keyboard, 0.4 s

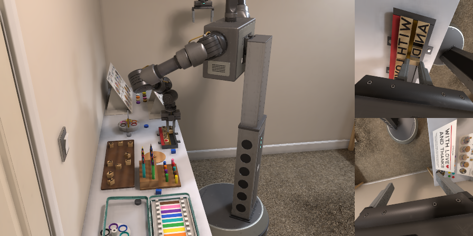R 163 317 2191, 0 100 0, -99 0 -12, 110. L -46 876 1711, 0 100 0, 99 0 13, 24. Base. Camera 1706, 0 42 91, 100 1 0

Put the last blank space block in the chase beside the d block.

L> f7 w2 x24
